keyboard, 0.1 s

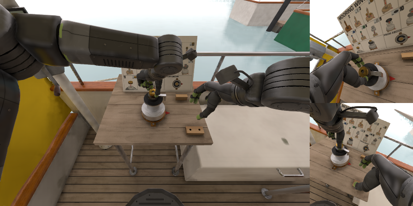R 144 298 252, -34 94 0, -1 0 100, 56, tips 15 11 124, 24 83 126, 6 82 125, -10 40 66, -22 40 59. L -9 319 364, 1 100 1, 51 1 -86, 39, tips 15 -19 124, 24 -73 125, 6 -73 125, -10 -41 66, -22 -39 59. Base. Head 0 38. Camera 470, 0 74 68, 100 0 0

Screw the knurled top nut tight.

L> q4 x2
